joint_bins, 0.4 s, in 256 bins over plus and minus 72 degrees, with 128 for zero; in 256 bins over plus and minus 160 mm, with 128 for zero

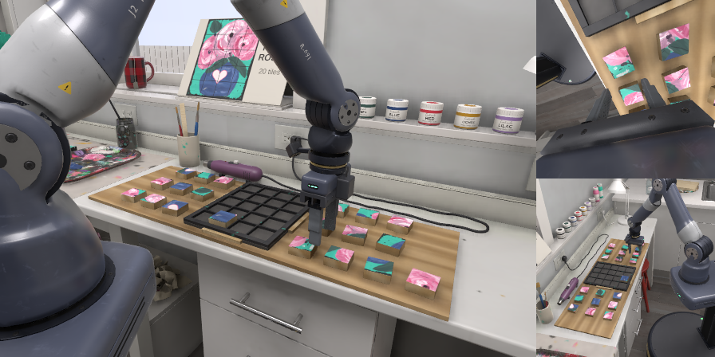R joints 58 45 94 0 41 -116, 292 -369 66, 0 0 -100, 84 -54 0, 56. Torso joints 491. Base. Camera -276 -266 381, 94 0 -35, 0 -100 1

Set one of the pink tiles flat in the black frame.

148 140 103 129 141 110 129 128 128 128 128
